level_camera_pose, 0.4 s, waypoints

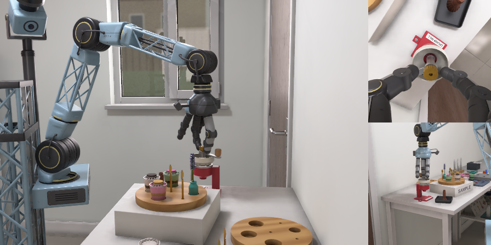R 59 246 1222, 0 100 0, -39 0 92, 36, tips 0 -31 175, 30 125 156, 0 29 178, -30 124 157. Camera 417, 0 14 99, 100 1 0
R515561556500600500461500592036t500500500i500500500m500500500r500500500

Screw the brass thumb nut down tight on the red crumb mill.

R515562556500600501429499570019t500509501m500494500r500500501
